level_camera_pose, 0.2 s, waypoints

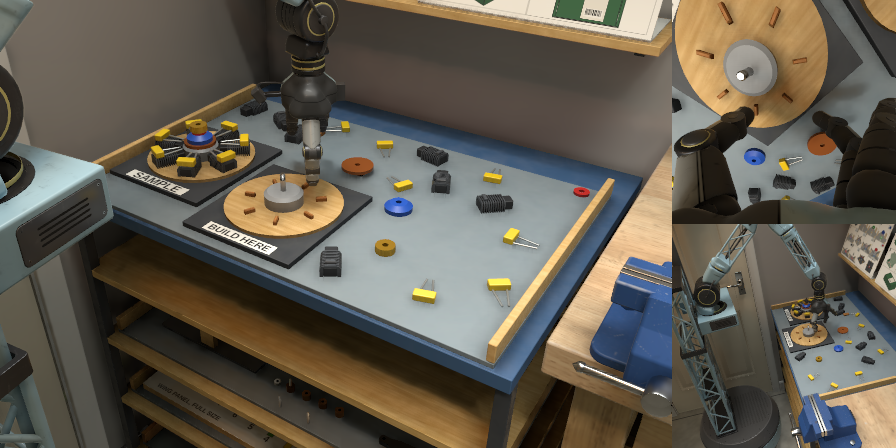R -51 630 1208, 0 100 0, -9 0 100, 80, tips 0 -53 176, 30 121 160, 0 50 178, -30 124 157. Camera 718, 0 54 84, 100 0 0
R487657552500600500491500600080t500500500i500500500m500500500r500500500

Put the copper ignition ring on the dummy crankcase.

R497658562500600500489500599081t500499500i500504496
